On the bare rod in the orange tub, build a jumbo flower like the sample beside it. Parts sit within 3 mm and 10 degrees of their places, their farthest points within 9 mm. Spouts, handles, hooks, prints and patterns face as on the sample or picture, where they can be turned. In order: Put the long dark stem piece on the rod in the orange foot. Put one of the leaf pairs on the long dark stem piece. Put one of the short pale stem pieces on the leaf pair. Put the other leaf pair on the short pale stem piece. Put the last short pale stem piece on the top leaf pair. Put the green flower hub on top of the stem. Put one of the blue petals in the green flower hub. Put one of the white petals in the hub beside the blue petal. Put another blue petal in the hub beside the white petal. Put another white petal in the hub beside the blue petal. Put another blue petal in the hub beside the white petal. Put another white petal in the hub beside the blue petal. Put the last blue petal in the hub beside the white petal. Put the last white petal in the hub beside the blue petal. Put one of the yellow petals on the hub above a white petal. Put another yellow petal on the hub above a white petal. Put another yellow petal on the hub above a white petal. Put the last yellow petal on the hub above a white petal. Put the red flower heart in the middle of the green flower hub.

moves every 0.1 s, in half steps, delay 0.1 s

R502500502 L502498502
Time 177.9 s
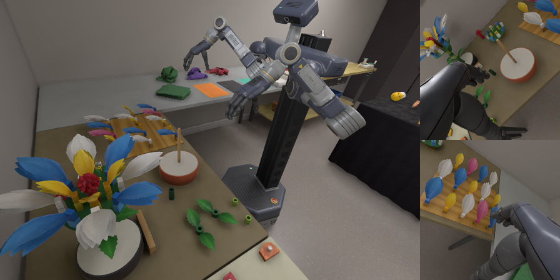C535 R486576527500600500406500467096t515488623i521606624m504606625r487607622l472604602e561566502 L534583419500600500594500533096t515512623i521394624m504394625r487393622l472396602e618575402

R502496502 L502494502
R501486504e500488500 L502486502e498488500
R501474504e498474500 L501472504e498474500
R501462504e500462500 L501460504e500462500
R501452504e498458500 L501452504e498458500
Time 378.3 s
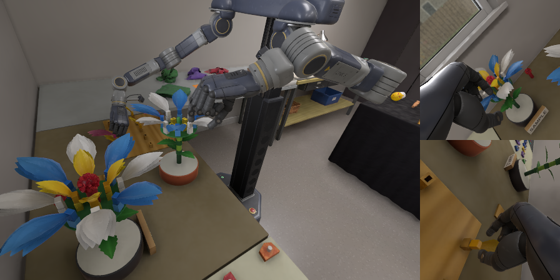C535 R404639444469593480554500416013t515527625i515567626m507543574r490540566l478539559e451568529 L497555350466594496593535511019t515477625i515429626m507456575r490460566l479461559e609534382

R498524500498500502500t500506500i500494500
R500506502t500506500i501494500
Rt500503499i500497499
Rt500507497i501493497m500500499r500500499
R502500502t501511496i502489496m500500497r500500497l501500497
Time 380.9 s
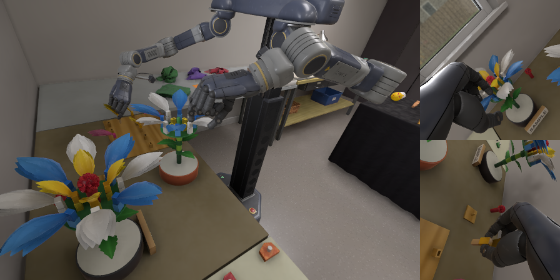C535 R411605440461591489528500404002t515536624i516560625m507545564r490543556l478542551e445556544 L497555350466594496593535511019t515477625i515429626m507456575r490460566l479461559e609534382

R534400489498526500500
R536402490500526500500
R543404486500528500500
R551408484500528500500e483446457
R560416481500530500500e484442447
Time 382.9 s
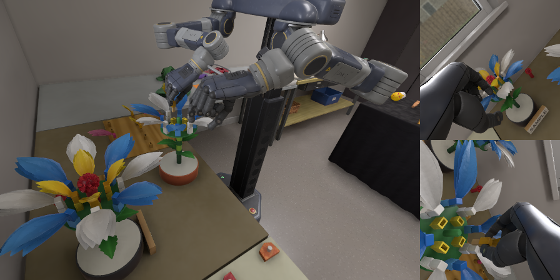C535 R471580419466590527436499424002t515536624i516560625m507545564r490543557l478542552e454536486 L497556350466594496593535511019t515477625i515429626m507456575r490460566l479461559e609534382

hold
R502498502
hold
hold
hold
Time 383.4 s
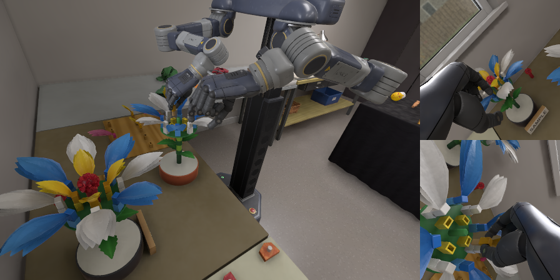C535 R471582419466590527434498425002t515536624i516560625m507545564r490543557l478542552e455537486 L497555350466594496593535511019t515477625i515429626m507456575r490460566l479461559e609534382

R497498504t502506499
hold
hold
hold
R500506502500498498500
R500512502503496496500
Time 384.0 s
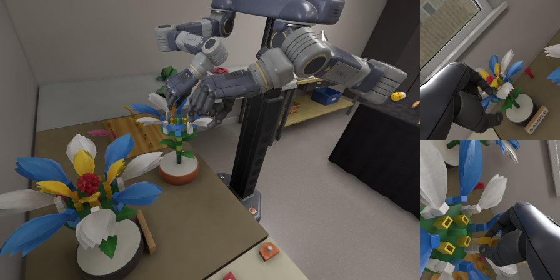C535 R471582419467590527434498424002t516535625i516560625m507545564r490543557l478542552e455537486 L497555350466594496593535511019t515477625i515429626m507456575r490460566l479461559e609534382

R499512504503496496500
R501512504
R501516504t500507498
R501516504498502500500
R501510504
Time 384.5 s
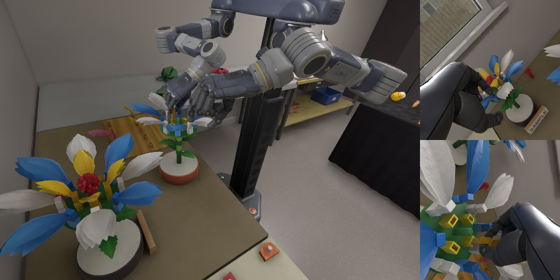C535 R471586419468590528436501423002t516535625i516560625m507545564r490543557l478542552e454539487 L497555350466594496593535511019t515477625i515429626m507456575r490460566l479461559e609534382

R501504504500502500500
hold
hold
R502508502500502500500t501511496i502489496
R502514502t501514495i502486495
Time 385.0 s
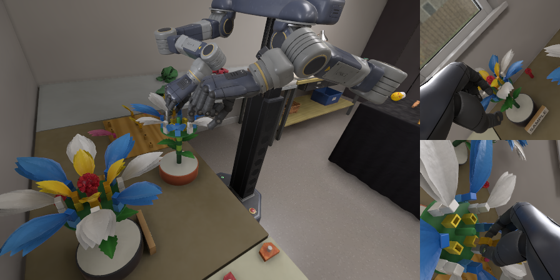C535 R471587419468591528435501424002t515535625i516560625m507545564r490543557l478542552e455540487 L497555350466594496593535511019t515477625i515429626m507456575r490460566l479461559e609534382

R502518502500504500500r500500499l501500499
R502518502m500500499
R501512504
hold
R502500502500496498500
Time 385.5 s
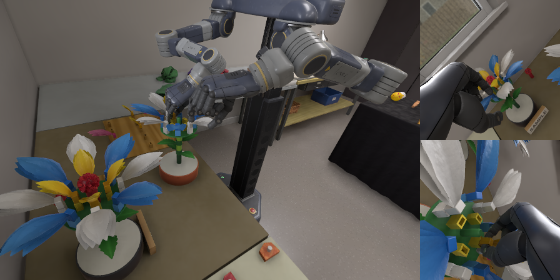C535 R471591419469591529433500426001t514536624i516559625m507545563r490543556l478542551e456542486 L497555350466594496593535511019t515477625i515429626m507456575r490460566l479461559e609534382

R500496500502492498500t502510497i502489497
Rt501503499i501496499
R502498502500498500500t500499500i500501500
R501498504t499498500i499502500
Rt499497500i499503500
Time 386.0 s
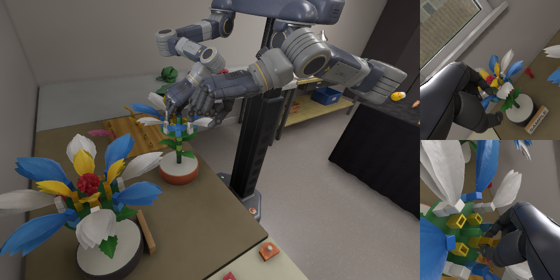C535 R471590419468590528436502423002t515535624i516560625m507545563r490543556l478542551e455542487 L497556350466594496593535511019t515477625i515429626m507456575r490460566l479461559e609534382

Rt500497500i500503500
hold
Rt500497500i500501500m500499503r500499502l500499502
Rm500500504r500497503l500499503
Rm500498506r500498506l501497504
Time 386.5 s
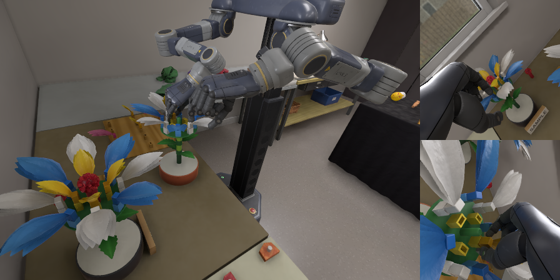C535 R471590419468590528436502423008t514531624i515564625m507544563r490542557l478541551e455542487 L497555350466594496593535511019t515477625i515429626m507456575r490460566l479461559e609534382

R502494502t501499500m499500507r500499504l501499505
R507478497i500501500m499500504r500500503l500500503e504482490
R511464494m499501504r500500502l500500503
R509472495m500500502r500500502
Rm500500502r500500502l501499502
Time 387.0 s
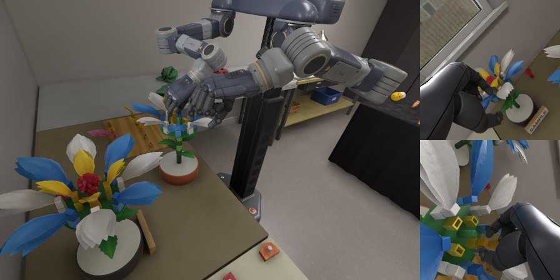C535 R472585418468590528436501423010t515529624i515565626m506544572r490540563l478539558e456538485 L497555350466594496593535511019t515477625i515429626m507456575r490460566l479461559e609534382

Rm500500502r500500502
Rr500500502
R499498504
R501492504
R502484502t500497500i500502500
R502470502498496500500
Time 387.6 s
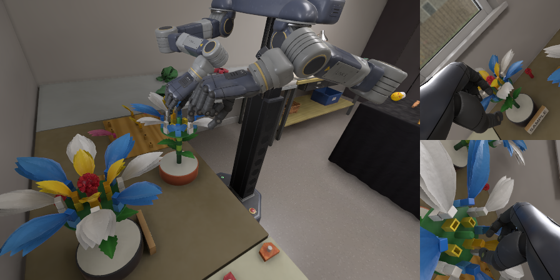C535 R472584418468590528436502423010t515529624i515565626m506543574r490540566l479539559e456538485 L497555350466594496593535511019t515477625i515429626m507456575r490460566l479461559e609534382

R504456503498490500500
R503434505498484500500
R501416508498478498500e482456513
R496418524498472498500e468458533
R493434545498470498500e462474551
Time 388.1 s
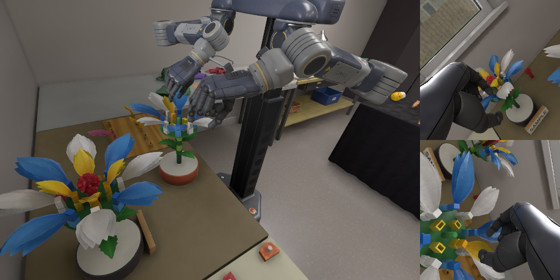C535 R473570418466591523445501416014t515526624i516567626m506544574r490540566l479539559e453531487 L497556350466594496593535511019t515477625i515429626m507456575r490460566l479461559e609534382

R484452572498468498500e451488577
R479466592498466498500e445500603
R482480590500472498500
R484492578500478498500
R487500571500480498500
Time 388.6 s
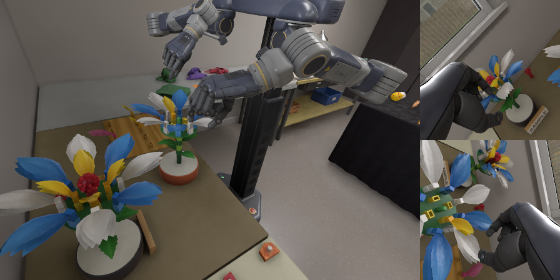C535 R469558436462592511472500404014t515526624i516567626m506544574r490540566l479539559e441528509 L497555350466594496593535511019t515477625i515429626m507456575r490460566l479461559e609534382

R487508571501480496500
R481518584501474496500e492538628
R476532600501468496500e512552656
R478546602500466498500e536570670
R481558594498468498500e565576664
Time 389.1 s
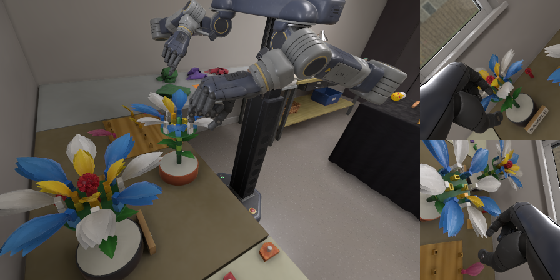C535 R464562457463593502496501400014t515526624i516567626m506544574r490540566l479539559e438538542 L497556349465594496593535511019t515477625i515429626m507456575r490460566l479461559e609534382

R484568578501470496500
R486572563501470496500
R489562545500476498500
R493552533500482500500
R492562535502482500500e563518550
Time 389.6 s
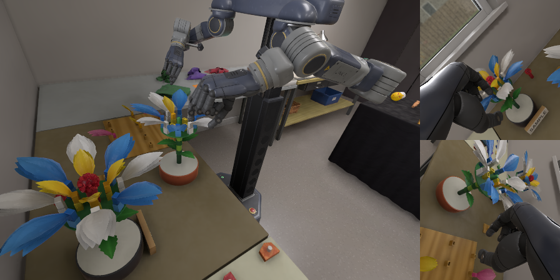C535 R460579476466594491524500403014t515526624i516567626m506544574r490540566l479539559e460556578 L497555350466594496593535511019t515477625i515429626m507456575r490460566l479461559e608534382

R489580541502480498500e569514551
R489594541500478498500e568512543
R492600537500478498500
R495602532500482500500
R496604524500484500500
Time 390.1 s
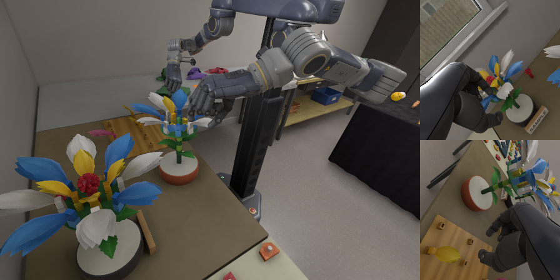C535 R458602486470594486542500409014t515526624i516567626m506544574r490540566l479539559e478561589 L497555350466594496593535511019t515477625i515429626m507456575r490460566l479461559e608534382

R497606518500486500500
R498602514502490500500
R499584508502494500500
R501562504500496500500
R502534502
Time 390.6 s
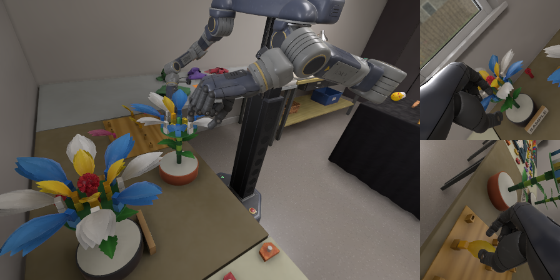C535 R457630490472595484551500414014t515526624i516567626m506544574r490540566l479539559e484566589 L497555350466594496593535511019t515477625i515429626m507456575r490460566l479461559e608534382

hold
hold
R502498502
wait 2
R502500500
hold
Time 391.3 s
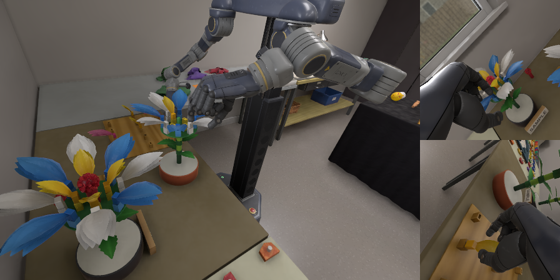C535 R457634490472595483552500415014t515526624i516567626m506544574r490540566l479539559e485568588 L497555350466594496593535511019t515477625i515429626m507456575r490460566l479461559e608534382

hold
hold
R500524502497498506500
R498546502492498511500t500504500i500496500
R496552499t500505500i500495500
R494544497497500504500t500505500i500495500
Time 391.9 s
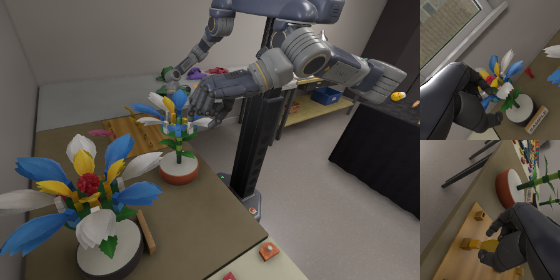C535 R456639489469593480553500415013t515527624i516566626m506544574r490540566l479539559e487570587 L497555350466594496593535511019t515477625i515429626m507456575r490460566l479461559e608534382

R496526497t500504500i500494500
Rt500504500i500494500
Rt500504500i500496500
Rt500502499i501496498
Rt500507498i501492497m500500498r500501498l500501499
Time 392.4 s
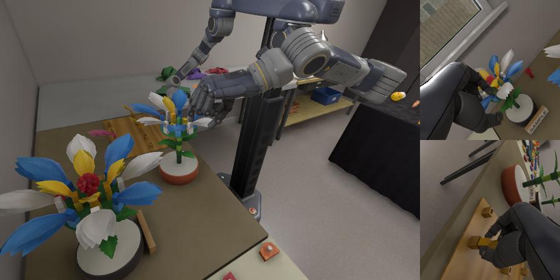C535 R456646489467592479553500415004t515532625i515560626m506544574r490540566l479539559e488572585 L497555350466594496593535511019t515477625i515429626m507456575r490460566l479461559e608534382

Rt501511496i502488495m500500497r500500497l501500497
R500496502i502490497m500500497r500500497l501500497
R502480502t501509497m500500497r500500497l501500497
R502460502i501492498m500500497r500500497
R502444498t501507498m500500497r500500497l500500498
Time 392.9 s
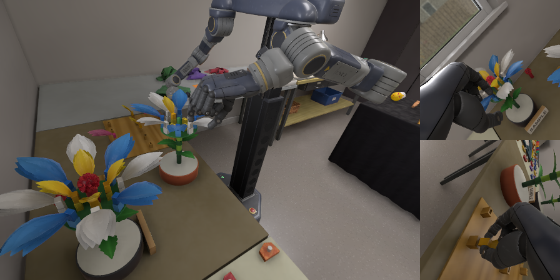C535 R456644489467592479553500415002t515534624i516559625m506544571r490540562l479539556e487572586 L497555350466594496593535511019t515477625i515429626m507456575r490460566l479461559e608534382

R503434494500498500500m500500497r500500497l500500498
R504418485t500506499i501493498m500500497l500500498
R506404475500498502500m500500497r500501498l500501498
R507398469500496502500m500500497
R510398465498496500500
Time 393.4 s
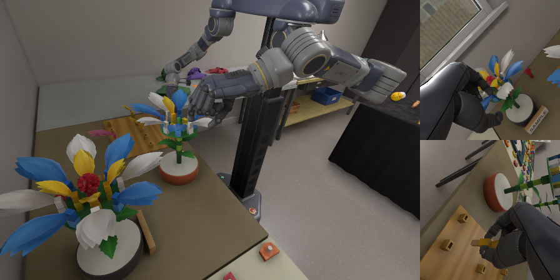C535 R456623485467592479554500416003t515533624i516558625m506544566r490540559l479540553e483566588 L497555350466594496593535511019t515477625i515429626m507456575r490460566l479461559e608534382

R510398465t501507498i501494498m500501498r499501499l500501499
R510398465500498500500
R510398465500496502500r500502499
R508400463
R510402461498498500500t501506498m500500501r500501500e427458452
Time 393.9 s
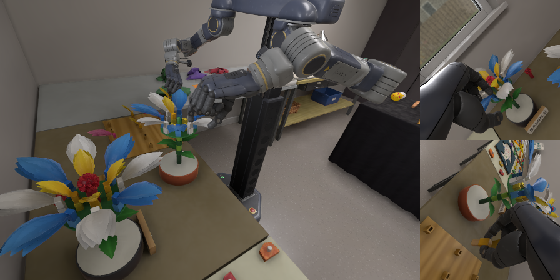C535 R458595475467592478556500417003t515534624i516558626m506545564r490542557l478541552e467561581 L497555350466594496593535511019t515477625i515429626m507456575r490460566l479461559e608534382

R511402457498498500500e424448445
R512408449498496500500e426442430
R514414439
R516424428498496502500
R519436418
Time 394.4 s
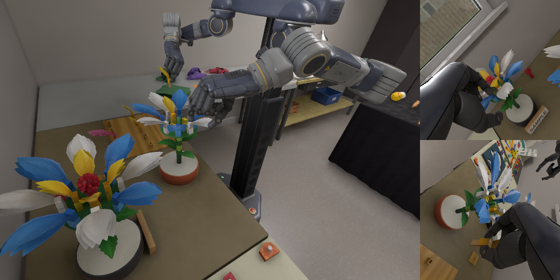C535 R461569461468592476559499419003t515533624i516558625m506545565r490543557l478541552e447547564 L497555350466594496593535511019t515477625i515429626m507456575r490460566l479461559e608534382

R522454410
R522470410498496500500e475460399
R518484426
R513494441498498502500
R516504438498498502500
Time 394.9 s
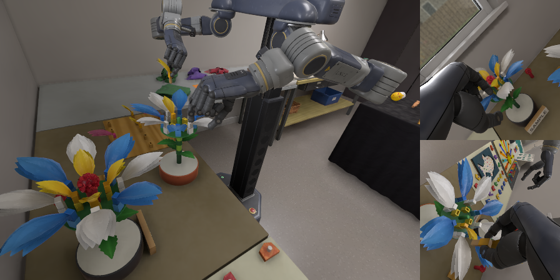C535 R466558437468591475561499421003t515533624i516558625m506545565r490543557l478541552e437535537 L497556349466594496593535511019t515477625i515429626m507456575r490460566l479461559e609534382

R518512426498496502500
R519528418498492502500e510506425
R519548418496488501500e515518433
R514570435493482503500e517540456
R509584459493480503500e518554478
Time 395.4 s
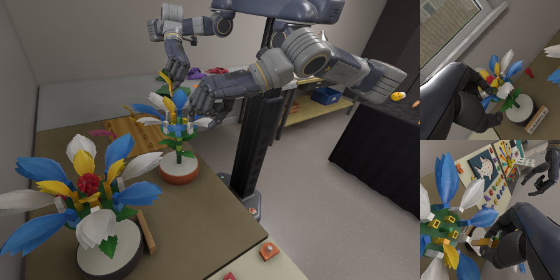C535 R471564416469591472566499425003t515533624i516558625m506545565r490543557l478541552e439536518 L497556350466594496593535511019t515477625i515429626m507456575r490460566l479461559e609534382

R504580485494482501500e514554498
R502562500494486501500e509540509
R501534504e505522507
Re502508500
hold
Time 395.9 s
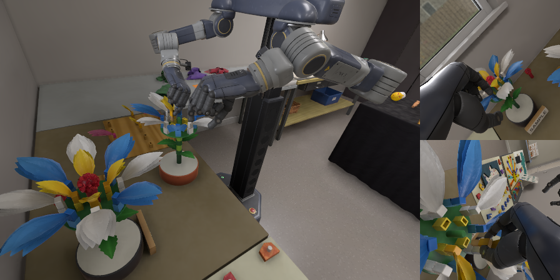C535 R472582409472589464575497434003t515533624i516558625m506545565r490543557l478541552e442547516 L497555350466594496593535511019t515477625i515429626m507456575r490460566l479461559e609534382

hold
hold
R499498504
R499502506
R499508506501500496500
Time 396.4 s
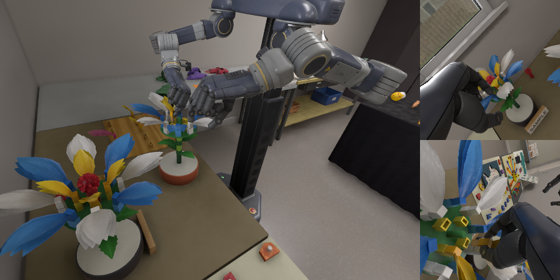C535 R472582409472589464575497434003t515533624i516558625m506545565r490543557l478541552e442547516 L497555350466594496593535511019t515477625i515429626m507456575r490460566l479461559e609534382

R499514506501498494500
R499514504
R500514502502502498500
R498516500505506497500
R498514500
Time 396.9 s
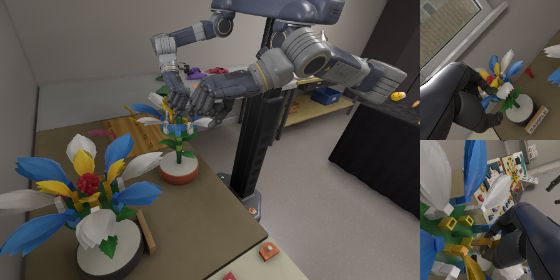C535 R472586409475590465575495434003t515534624i516558625m506545565r490543557l478541552e443549517 L497555350466594496593535511019t515477625i515429626m507456575r490460566l479461559e609534382

R500508502502502498500
hold
hold
R499508504t502508498i501492497l500500501
R499518504500502502500t502512496i502487495
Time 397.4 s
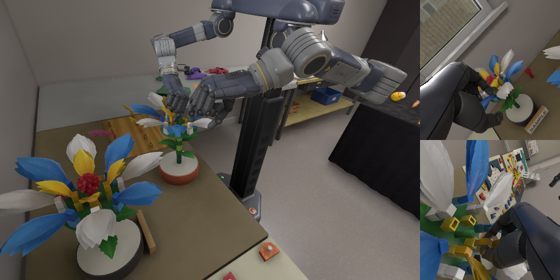C535 R471587409475591467574495433003t515534624i516558625m506545565r490543557l478541552e443550516 L497555350466594496593535511019t515477625i515429626m507456575r490460566l479461559e609534382

R499522504t502513496m500500499r500500499l500501500
R501520504502502500500
R499514504502502500500l500501499
hold
R499502504500496500500
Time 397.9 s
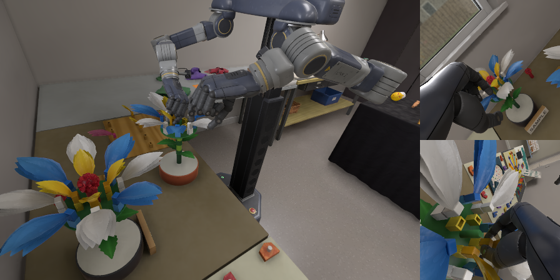C535 R471591409474591467573496431002t515535623i516558625m506545564r490543556l478542552e444552516 L497555350466594496593535511019t515477625i515429626m507456575r490460566l479461559e609534382

R501498504500490500500t502509498i501490497m500500499
Rt501503499i501497499
Rt500499500i500501500m500500501
Rt500498500i500502500m500500501
Rt500497500i500503500
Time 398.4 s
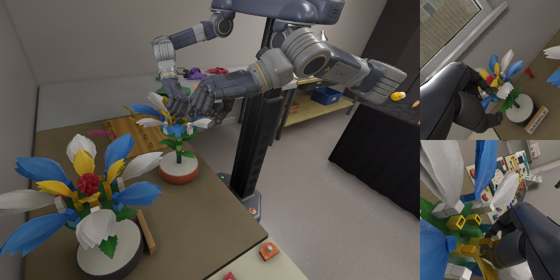C535 R471591409476591466576496435004t515533624i516560625m506545564r490543556l478542551e444552516 L497555350466594496593535511019t515477625i515429626m507456575r490460566l479461559e609534382

hold
R500498502
Ri499502500m500499503r500498502l500499501
R501494504
R507478509m500500502r500500502l500500501
R510462514t500499500m500500502r500500503l500500503e491478503
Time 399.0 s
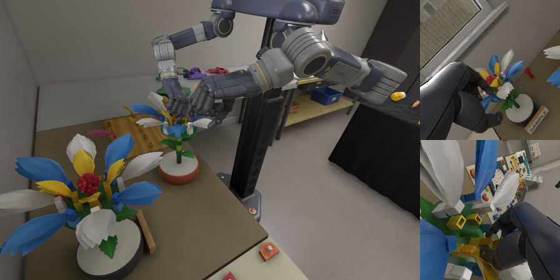C535 R472590409476591467576496435007t515531624i515563625m507544566r490541558l478541552e444552516 L497555350466594496593535511019t515477625i515429626m507456575r490460566l479461559e609534382

R506472511i500501500m500500502r500500504
R503490507t500498501r500499504l501498505
Rm500500502r500499505l501499502
Rm500500502r500499503l501500502
Rm500500502r500500502l500500502
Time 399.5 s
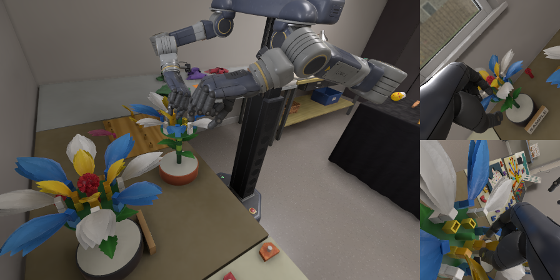C535 R473585411476591467576496435010t515529624i515565625m507544569r490540563l478540557e443549517 L497555350466594496593535511019t515477625i515429626m507456575r490460566l479461559e609534382

R501492504m500500502r500500501
R501482504t501497500i500503500m500500502
R501472504500504500500m499500502r500500501
R503464505502512500500t500498500m499500502l501499501
R504448503502522498500m500500502
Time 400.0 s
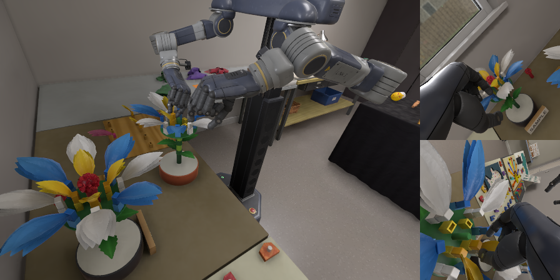C535 R473582411475591467575496434013t515527625i515567625m507544572r490540566l478540559e442547516 L497555350466594496593535511019t515477625i515429626m507456575r490460566l479461559e609534382

R504434501502532498500e490452486
R504428503502536498500e493444479
R501428504503538496500e498446475
R498438510503538496500e499452482
R496450515503538496500e497460491
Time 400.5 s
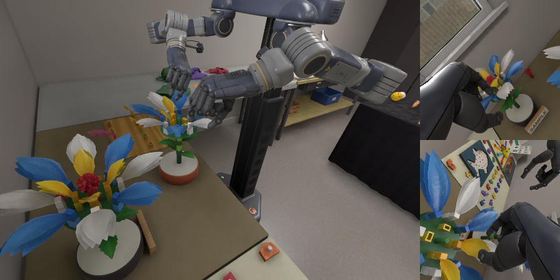C535 R473565411469592477553497415014t515526625i515568625m507544574r490540566l479539560e440535512 L497555350466594496593535511019t515477625i515429626m507456575r490460566l479461559e609534382

R494466525503538496500
R493480533501538496500
R488490539501538496500
R487498544501538496500
R486506548501538496500e496490515
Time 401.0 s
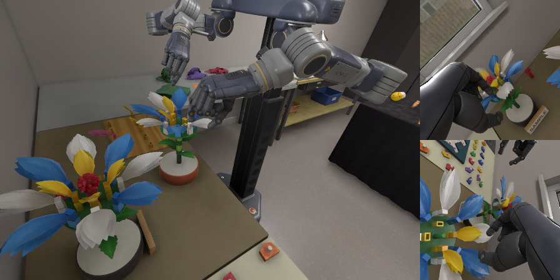C535 R471557418467594491519497402014t515526625i515568625m507544574r490540566l479539560e440527512 L497555350466594496593535511019t515477625i515429626m507456575r490460566l479461559e609534382

R486512552501538496500
R483516556501538496500
R483522558501538494500
R482528560501538494500
R482530562501538496500e496510526
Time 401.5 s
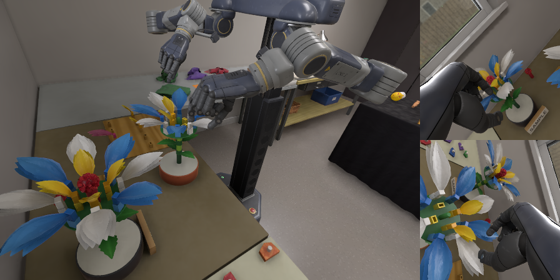C535 R466561433470595502482497402014t515526625i515568625m507544574r490540566l479539560e438528518 L497555350466594496593535511019t515477625i515429626m507456575r490460566l479461559e609534382

R480532564501538496500e495510532
R480532566501538496500e497516532
R480534566499538496500e499518534
R480534564498538498500e499522534
R478532561498538498500e501524533
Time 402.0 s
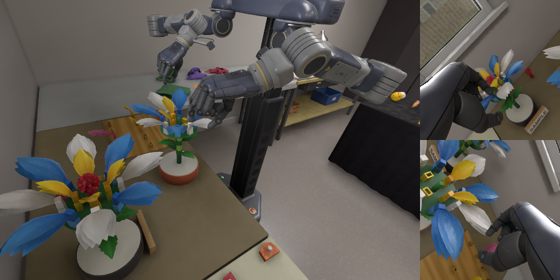C535 R461570450477597511448498414014t515526625i515568625m507544574r490540566l479539560e437532527 L497555350466594496593535511019t515477625i515429626m507456575r490460566l479461559e609534382

R476532561499536496500e504526537
R474534561499536496500e506528541
R472532560498538498500e506524541
R471532558498538498500e508524542
R467534556496538497500e511524546
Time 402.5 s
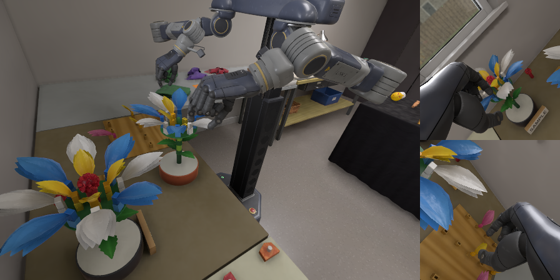C535 R455579466485598516421498438014t515526625i515568625m507544574r490540566l479539560e438539539 L497555350466594496593535511019t515477625i515429626m507456575r490460566l479461559e609534382

R465534555496538497500e513522549
R463532555498538498500
R461532553496538499500
R460534550496536499500
R456532548496536499500e518516539
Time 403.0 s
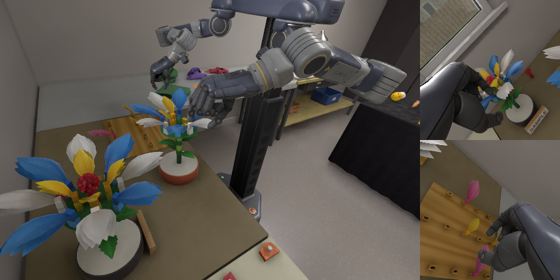C535 R445589481493598517404499471014t515526625i515568625m507544574r490540566l479539560e442546552 L497555350466594496593535511019t515477625i515429626m507456575r490460566l479461559e609534382

R454532545496538499500e517514535
R452534545496538499500e519518531
R450534545496538499500e520518527
R449532543496538499500e517518523
R449532543496538501500e515516519
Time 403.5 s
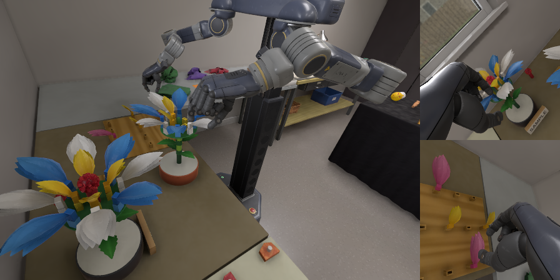C535 R432598493500599514400499506014t515526625i515568625m507544574r490540566l479539560e448551562 L497555350466594496593535511019t515477625i515429626m507456575r490460566l479461559e609534382

R447532542496536501500
R447532540496536501500
R449534541496538501500
R449534543497538504500
R449536543497538504500e507514497
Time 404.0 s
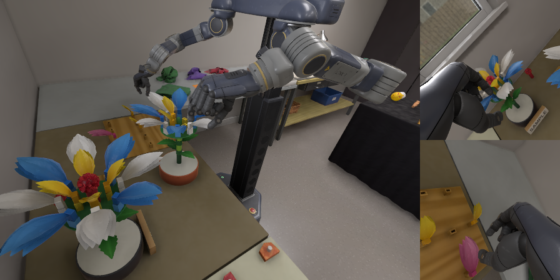C535 R418608504504599509409500541014t515526625i515568625m507544574r490540566l479539560e452556566 L497555350466594496593535511019t515477625i515429626m507456575r490460566l479461559e609534382

R449538541495538503500e503512492
R449540539495536503500e504516488
R449546539497536504500e502518484
R451556539497538504500e501520478
R456562536497536504500e500522472
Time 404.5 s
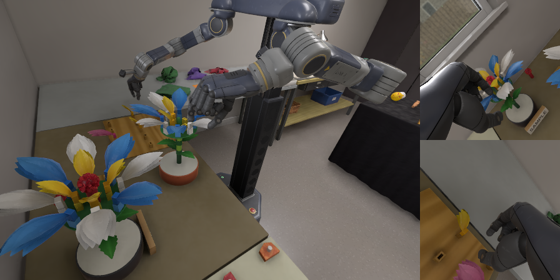C535 R403619515504600505429500571014t515526625i515568625m507544574r490540566l479539560e454561564 L497555350466594496593535511019t515477625i515429626m507456575r490460566l479461559e609534382

R470562526497526504500e500520472
R484554514498516502500
R495532507
hold
hold
